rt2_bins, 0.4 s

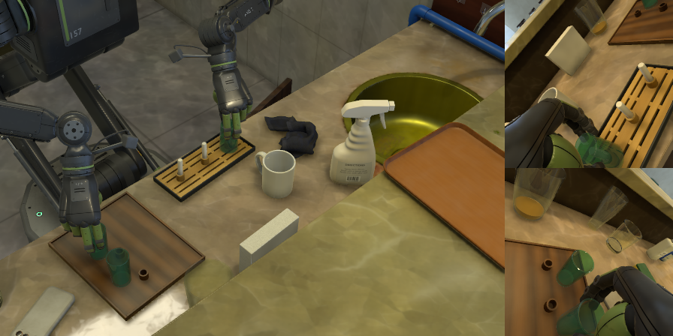R 523 -327 69, 0 0 -100, 79 -61 0, 35, tips 15 19 124, 24 69 125, 7 70 125, -10 41 58, -22 41 53. L 479 83 72, 4 2 -100, -89 45 -2, 32, tips 15 -22 124, 24 -69 126, 7 -70 126, -10 -43 56, -22 -42 51. Base. Camera 1336 -747 1153, -48 51 -71, 71 70 2

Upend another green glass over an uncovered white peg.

0 128 128 140 128 128 128 201 128 128 128 128 128 128 128 128 128 128 129 127 128 129 127 127 128 124 128 128 128 160 127 147 132 129 117 130 128 117 131 128 128 128 128 128 128 128 128 128
